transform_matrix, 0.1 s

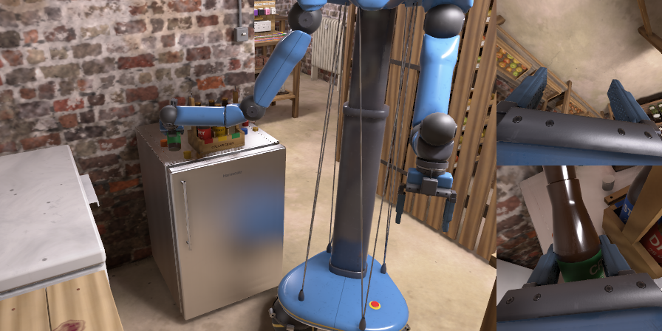R 64 -773 948, -71 -37 -60, -46 89 0, 59. L 621 214 1050, 23 0 -97, 0 100 0, 94. Base. Camera 1569 129 1626, -84 -31 -44, -34 94 -1
right matrix: -0.533 -0.460 -0.710 0.064 -0.276 0.888 -0.368 -0.773 0.799 0.000 -0.601 0.948; gripper: 0.059
left matrix: -0.974 0.003 0.227 0.621 0.003 1.000 -0.001 0.214 -0.227 0.000 -0.974 1.050; gripper: 0.094
base: 0.000 0.000 0.000

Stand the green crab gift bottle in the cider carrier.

right matrix: -0.348 -0.529 -0.774 0.062 -0.217 0.848 -0.483 -0.772 0.912 0.000 -0.410 0.951; gripper: 0.049
left matrix: -0.974 0.004 0.227 0.621 0.003 1.000 -0.002 0.215 -0.227 -0.001 -0.974 1.050
